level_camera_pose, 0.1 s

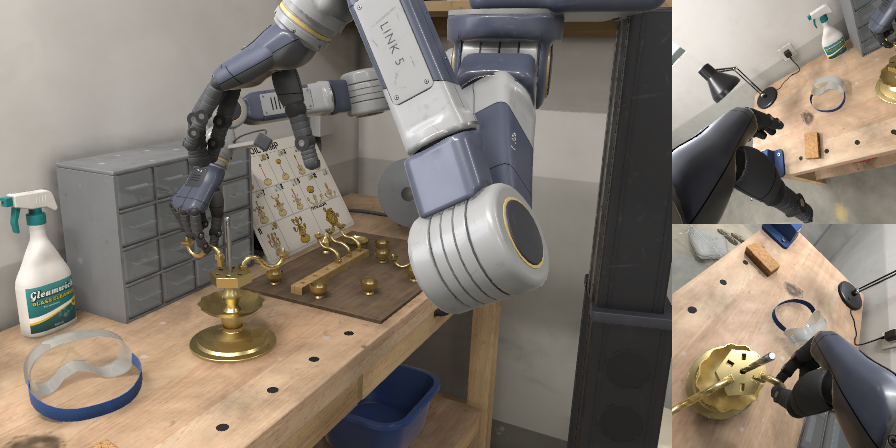R -223 355 1104, 10 99 13, -51 16 -84, 0, tips 16 37 124, 16 56 125, 7 45 63, -10 43 56, -22 41 51. L -82 123 693, 0 100 0, 96 0 -28, 96, tips 15 12 123, 21 -106 124, 4 -106 125, -13 -107 122, -28 -104 102. Base. Camera 536, 0 28 96, 100 0 0
R444589526510599513449516416000t500500500i500500500m500500500r500500500l500500500 L479531423500600500596500472096t500500500i500500500m500500500r500500500l500500500 B500500500

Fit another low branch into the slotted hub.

R444589526509599513448515416000t503516494i503485494 L480531423500600500596500472096
